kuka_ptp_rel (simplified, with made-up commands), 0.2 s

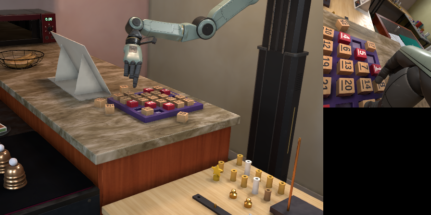R joints 21 46 53 37 -85 -75, 768 -121 98, 6 1 -100, 58 81 4, 27, tips 20 24 149, 20 88 150, 8 52 89, -13 49 80. Torso joints 805. Base. Camera 1744 1278 585, -59 -73 -33, -78 62 4

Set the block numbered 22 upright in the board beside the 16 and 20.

PTP_REL {A1 0.01, A2 0.07, A3 -0.18, A4 0.01, A5 0.07, A6 -0.06}
GRIP(27.0)
SET_base({forward 0.5, left 0.0, turn_left 0.00})
